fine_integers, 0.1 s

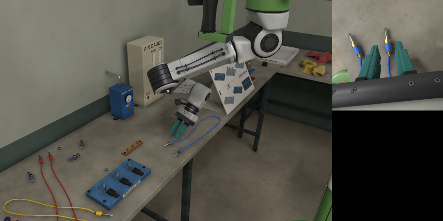R 629 74 49, 23 61 -76, 94 -35 0, 30. Base. Camera 44 1003 798, 49 -72 -49, -82 -57 0
62896,7441,4850,-21513,-15022,-8001,3000,0,0,0

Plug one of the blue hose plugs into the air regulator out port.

63270,8431,3135,-21532,-15025,-7986,3000,8,-6,-2
